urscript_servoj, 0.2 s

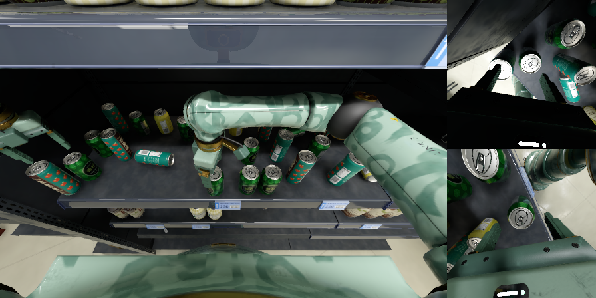R joints 83 8 -88 104 121 -113 58, 332 33 138, 0 0 -100, -96 26 0, 92. L joints 67 86 -64 97 122 -110 85, 371 535 175, 5 4 -100, 62 -79 0, 82. Torso joints 693. Base. Head 0 50. Camera 88 1 527, 64 0 -77, 0 -100 0
servoj([1.4496, 0.1397, -1.5398, 1.8122, 2.1063, -1.9773, 1.0147]) # right
rq_move(42) # right
servoj([1.1667, 1.4935, -1.1108, 1.6901, 2.1224, -1.9284, 1.4763]) # left
rq_move(66) # left
set_torso([0.693])
set_base([0.000, 0.000, 0.0000])
set_head([0.0006, 0.8729])

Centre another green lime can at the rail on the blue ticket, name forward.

servoj([1.4476, 0.1409, -1.5383, 1.8162, 2.1025, -1.9748, 1.0152]) # right
servoj([1.1671, 1.4357, -1.0905, 1.6327, 2.1654, -1.9938, 1.2196]) # left
rq_move(52) # left
set_base([0.000, 0.000, 0.0001])
set_head([-0.0015, 0.8721])
